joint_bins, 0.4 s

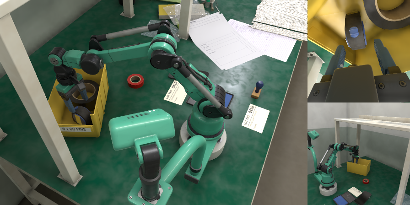R joints -16 44 111 3 97 19, 385 117 98, -14 1 -99, -5 -100 0, 50. Camera -95 508 766, 31 -57 -76, -88 -48 0

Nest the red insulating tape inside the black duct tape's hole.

161 85 99 126 121 103 33
